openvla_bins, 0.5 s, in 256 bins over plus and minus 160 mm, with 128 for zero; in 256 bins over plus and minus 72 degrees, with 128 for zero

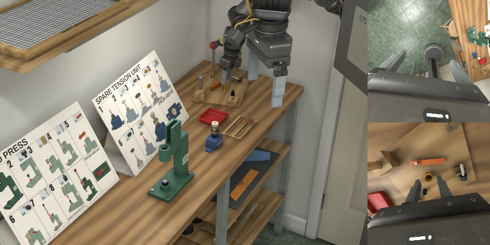R 179 -180 2362, -12 80 59, 52 -46 72, 40. L 167 -73 1170, 0 84 54, -29 -52 80, 110. Camera 1189, 0 -84 -54

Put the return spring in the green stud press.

126 143 139 128 128 128 94 128 128 128 128 128 128 255
